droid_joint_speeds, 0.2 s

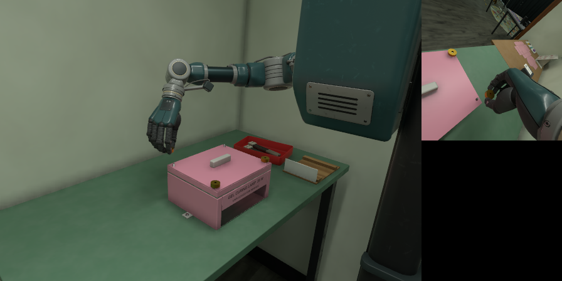R joints 65 24 -74 84 99 -74 -65, 492 52 987, 1 0 -100, -44 90 0, 18, tips 15 32 124, 21 66 125, 4 64 125, -12 60 122, -28 61 109. Torso joints 807. Camera -114 592 1322, 60 -71 -36, -76 -65 3

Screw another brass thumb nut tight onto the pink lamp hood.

[-0.04, 0.02, -0.06, -0.07, 0.05, -0.05, -0.27, 0.97, 0.000, 0.000, 0.000, 0.000, 0.000, 0.000, 0.000, 0.000, 0.000, 0.000, 0.000, 0.000, 0.000, 0.000, 0.000, -0.001]
